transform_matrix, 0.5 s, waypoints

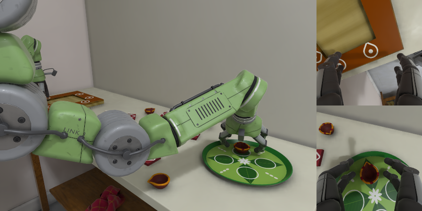R 621 -399 34, 60 10 -80, 16 -99 0, 71, tips 18 -44 147, 18 43 146, -18 43 146, -18 -44 146. L 482 509 67, 4 1 -100, -58 -81 -3, 126, tips 18 74 147, 18 -74 147, -18 -74 147, -18 74 147. Base. Camera -45 -538 360, 78 54 -31, 56 -83 -1
right matrix: 0.786 0.161 0.597 0.621 0.129 -0.987 0.097 -0.399 0.605 0.001 -0.796 0.034; gripper: 0.071; thumb: 0.018 -0.044 0.147; index: 0.018 0.043 0.146; middle: -0.018 0.043 0.146; ring: -0.018 -0.044 0.146
left matrix: 0.813 -0.581 0.043 0.482 -0.581 -0.814 0.006 0.509 0.032 -0.030 -0.999 0.067; gripper: 0.126; thumb: 0.018 0.074 0.147; index: 0.018 -0.074 0.147; middle: -0.018 -0.074 0.147; ring: -0.018 0.074 0.147
base: 0.000 0.000 0.000

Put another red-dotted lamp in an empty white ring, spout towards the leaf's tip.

right matrix: 0.780 0.169 0.602 0.641 0.137 -0.986 0.099 -0.374 0.610 0.006 -0.792 0.081; index: 0.018 0.044 0.146; middle: -0.018 0.043 0.147
left matrix: 0.813 -0.581 0.042 0.482 -0.581 -0.814 0.005 0.509 0.031 -0.029 -0.999 0.067
